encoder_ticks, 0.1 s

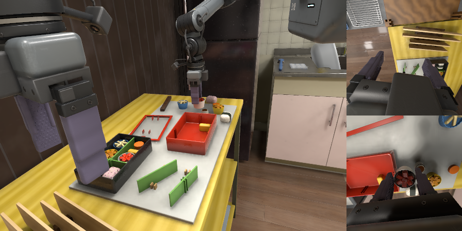R joints 88 52 -111 121 -71 -13 -19, 368 -249 962, 0 -1 -100, -7 -100 1, 51. L joints 142 64 -143 112 -78 17 -166, 419 420 1150, 0 0 -100, 90 -43 0, 94. Torso joints 681. Base. Camera 244 593 1279, 24 -88 -41, -97 -23 -8
3052,2640,781,3425,1238,1905,1833,51,3665,2773,417,3321,1156,2244,164,94,681,0,0,2048

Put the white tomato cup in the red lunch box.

3054,2545,779,3443,1239,1900,1740,49,3670,2773,418,3320,1152,2247,163,94,678,0,0,2048
